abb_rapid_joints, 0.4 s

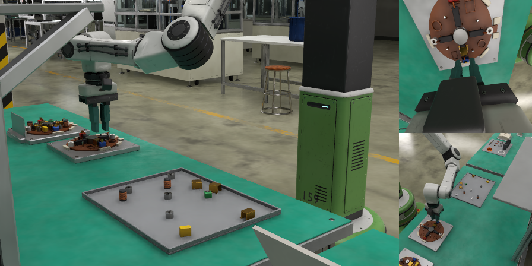R joints -27 41 95 96 -41 -91 19, 630 -251 77, 0 0 -100, -100 1 0, 20. Torso joints 602. Base. Camera 1264 1003 411, -60 -76 -25, -78 62 -1
MoveAbsJ [-26.5,41.4,95.3,96.4,-41.1,-91.1,18.8], vmax, fine, tool0;
g_MoveTo 20.2;
Set_torso [602.0];
Set_base [0.0,0.0,0.0];

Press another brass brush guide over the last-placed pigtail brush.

MoveAbsJ [-46.2,45.5,106.5,108.0,-43.2,-91.5,18.2], vmax, fine, tool0;
g_MoveTo 27.2;
Set_base [0.1,-0.1,0.0];
